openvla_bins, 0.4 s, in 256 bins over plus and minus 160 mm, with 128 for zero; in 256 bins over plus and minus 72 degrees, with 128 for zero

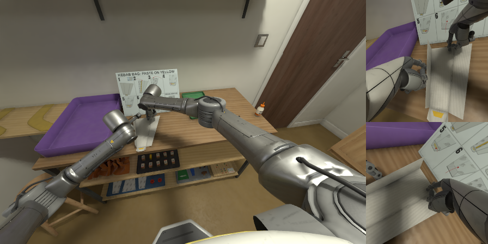R -200 -6 826, 17 86 48, -55 -32 77, 0, tips 27 85 101, 31 119 131, 5 43 70, -11 41 63. L -277 81 709, 26 67 69, 66 40 -64, 0, tips 27 -84 102, 31 -119 131, 5 -43 69, -10 -41 64. Base. Head -14 44. Camera 604, 0 -72 -70

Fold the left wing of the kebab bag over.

128 128 128 128 128 128 0 128 128 128 128 128 128 128 128 128 128 128 128 133 133 137 117 143 148 0 128 128 128 128 128 126 128 128 128 128 128 128 128 128 128 128 128
